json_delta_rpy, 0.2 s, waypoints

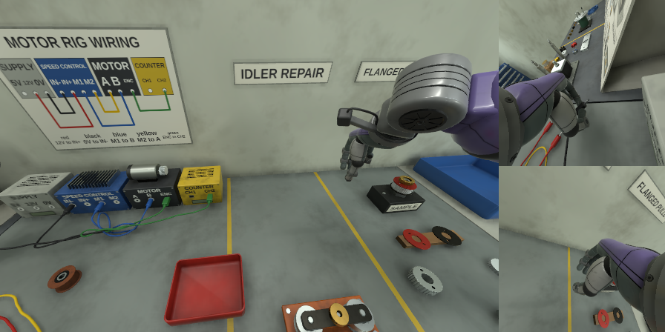R 456 -309 193, 0 0 -100, 87 -50 0, 26, tips 15 26 124, 23 67 125, 6 67 125, -10 40 66. L 520 600 48, 0 0 -100, 44 -90 0, 1, tips 18 -35 106, 19 -56 108, 6 -45 63, -10 -44 55. Base. Camera 183 -16 442, 79 -15 -59, -18 -98 0

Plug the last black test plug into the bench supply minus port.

{"right": {"position": {"x": 0.1, "y": 0.5, "z": -0.2}, "thumb": {"thumb_x": 0.0, "thumb_y": 0.4, "thumb_z": -0.1}, "index": {"index_x": 0.0, "index_y": -0.1, "index_z": 0.0}, "middle": {"middle_x": 0.9, "middle_y": 0.5, "middle_z": 0.0}, "ring": {"ring_x": 0.0, "ring_y": -0.2, "ring_z": -0.3}}, "left": {"position": {"x": -4.3, "y": -27.0, "z": -12.8}, "rotation": {"roll": 0.1, "pitch": 0.1, "yaw": -9.1}, "grip": 0.00, "thumb": {"thumb_x": 0.5, "thumb_y": -14.7, "thumb_z": -7.9}, "index": {"index_x": 3.0, "index_y": 12.4, "index_z": -7.3}, "middle": {"middle_x": 0.0, "middle_y": 0.2, "middle_z": 0.4}, "ring": {"ring_x": 0.0, "ring_y": 0.4, "ring_z": 0.4}}, "base": {"forward": 0.1, "left": 1.1, "turn_left": 0.0}}
